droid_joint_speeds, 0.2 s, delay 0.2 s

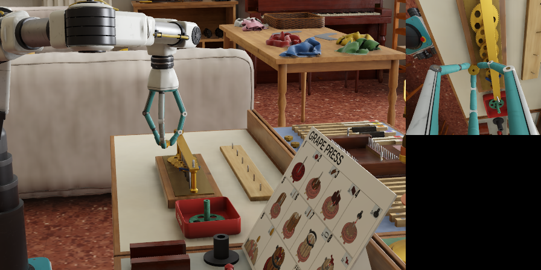R joints 115 64 -113 113 -85 81 -83, 461 -255 127, 0 0 -100, 64 -76 -1, 21, tips 0 -15 199, 14 9 199, -16 10 199. Torso joints 256. Camera 84 -1965 616, 26 93 -26, 96 -28 -2

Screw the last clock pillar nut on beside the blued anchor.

[0.00, 0.25, 0.09, -0.31, 0.01, 0.14, -1.62, 0.96, 0.000, 0.000, 0.000, -0.005, 0.005, 0.000, 0.000, 0.000, 0.000, 0.000]
